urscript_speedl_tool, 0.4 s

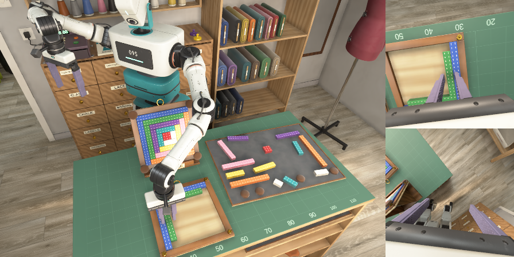R -506 596 898, 0 100 0, -87 0 49, 128. L -94 895 483, 0 100 0, -95 0 -33, 32. Base. Camera 939, 0 68 74, 100 0 0

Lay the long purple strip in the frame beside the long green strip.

speedl(in_tool([0.000, 0.000, 0.000, 0.00, 0.00, 0.00]), a=5) # right
rq_move(0) # right
speedl(in_tool([-0.042, -0.152, -0.090, -0.01, -0.01, -0.32]), a=5) # left
rq_move(186) # left
set_base([0.000, 0.000, 0.000])
